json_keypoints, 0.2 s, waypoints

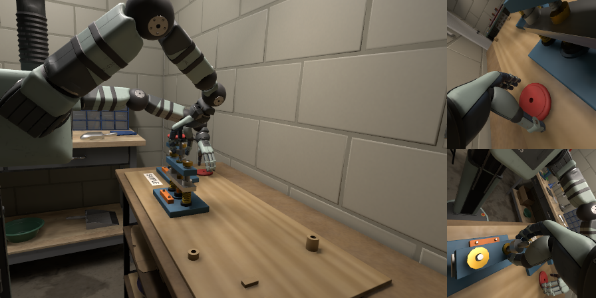R 425 -103 180, 0 0 -100, -60 80 0, 30, tips 13 18 104, 20 61 105, 5 61 105, -9 34 55. L 629 173 42, 0 0 -100, 0 100 0, 81, tips 13 13 102, 17 -92 103, 4 -92 104, -11 -93 101. Base. Camera 145 -887 353, 47 86 -19, 88 -47 6
{"right": {"points": [424.1, -103.7, 300.0, 439.5, -123.2, 180.0, 409.8, -83.5, 180.0], "thumb": [12.5, 18.5, 104.3], "index": [19.7, 60.8, 105.4], "middle": [5.2, 60.6, 105.2], "ring": [-8.8, 34.2, 55.2]}, "left": {"points": [629.2, 172.6, 162.1, 629.6, 223.5, 42.4, 629.4, 122.9, 41.9], "thumb": [12.6, 12.6, 101.8], "index": [17.4, -91.8, 102.8], "middle": [3.7, -92.3, 104.0], "ring": [-10.5, -92.6, 100.7]}, "base": [0.0, 0.0, 0.000]}

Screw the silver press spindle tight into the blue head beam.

{"right": {"points": [423.1, -103.6, 299.3, 445.2, -114.1, 179.3, 401.2, -92.0, 179.4], "thumb": [13.0, 18.6, 104.3], "index": [19.7, 60.9, 105.4], "middle": [5.1, 59.9, 105.2], "ring": [-8.8, 33.8, 54.5]}, "left": {"points": [629.1, 173.1, 162.2, 629.5, 223.8, 42.3, 629.2, 123.2, 42.0], "thumb": [12.5, 12.6, 102.1], "index": [17.3, -92.0, 102.7], "middle": [3.7, -92.7, 103.8], "ring": [-10.5, -92.4, 100.8]}, "base": [0.0, -0.1, 0.000]}
